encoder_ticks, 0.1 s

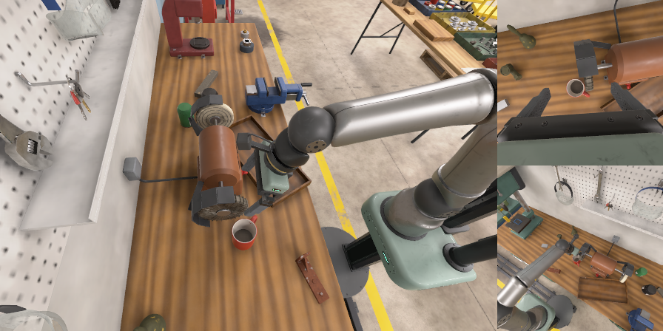R joints 4 13 0 94 0 49 1, 607 -39 321, 41 -3 -91, -8 -100 0, 110. Torso joints 578. Camera 675 210 802, -13 -54 -83, -99 14 7
2090,2194,2046,3113,2045,2610,2060,110,578

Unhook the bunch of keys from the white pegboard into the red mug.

2095,2203,2041,3096,2044,2515,2063,110,578
